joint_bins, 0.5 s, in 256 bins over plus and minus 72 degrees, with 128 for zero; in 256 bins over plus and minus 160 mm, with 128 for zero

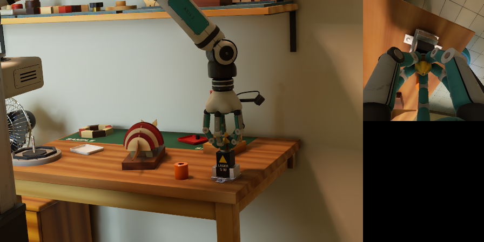R joints 56 59 80 0 41 168, 408 -512 101, 0 0 -100, -72 70 0, 24, tips 0 -19 146, 18 -6 146, 11 16 146, -12 17 146, -19 -7 146. Torso joints 869. Base. Camera -1181 -877 510, 94 29 -20, 28 -96 -6

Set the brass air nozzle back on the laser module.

128 128 128 128 128 113 43 128 117 133 141 124 135 137 139 134 121 139 135 114 122 134 128 128 128 128
